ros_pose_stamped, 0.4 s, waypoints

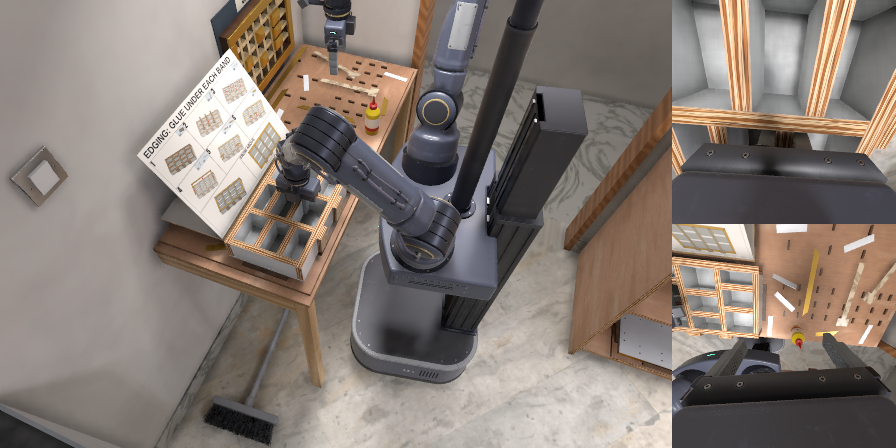R 354 -273 1130, 0 0 -100, 0 -100 0, 110. L 402 53 864, 0 1 -100, -98 19 0, 18. Base. Camera 151 770 1879, 12 -55 -83, -98 -19 -2
right_pose: {position: {x: 0.3539, y: -0.2730, z: 1.1299}, orientation: {x: -1.000, y: 0.000, z: 0.002, w: 0.001}}
right_gripper: {position: 0.1100}
left_pose: {position: {x: 0.4023, y: 0.0533, z: 0.8640}, orientation: {x: -0.637, y: 0.771, z: 0.003, w: 0.002}}
left_gripper: {position: 0.0179}
base: {forward: 0.0000, left: 0.0000, turn_left: 0.000}

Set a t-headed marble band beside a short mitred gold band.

right_pose: {position: {x: 0.3528, y: -0.2725, z: 1.1305}, orientation: {x: -1.000, y: 0.000, z: 0.001, w: 0.001}}
left_pose: {position: {x: 0.3745, y: 0.0874, z: 0.9543}, orientation: {x: -0.655, y: 0.755, z: 0.001, w: 0.001}}
left_gripper: {position: 0.0000}
base: {forward: -0.0001, left: 0.0000, turn_left: 0.000}
